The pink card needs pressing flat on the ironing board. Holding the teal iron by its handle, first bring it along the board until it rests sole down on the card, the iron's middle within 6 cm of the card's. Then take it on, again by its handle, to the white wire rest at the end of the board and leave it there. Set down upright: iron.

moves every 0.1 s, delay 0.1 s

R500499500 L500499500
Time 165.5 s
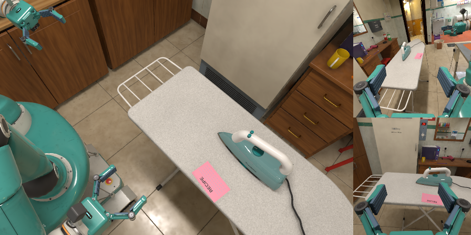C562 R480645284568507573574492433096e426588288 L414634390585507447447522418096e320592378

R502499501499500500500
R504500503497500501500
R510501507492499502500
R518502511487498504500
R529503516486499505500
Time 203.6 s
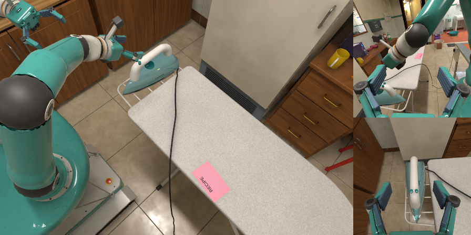C562 R469659405554557562571507430080e438592305 L415634390585507447447522418096e320592379

done
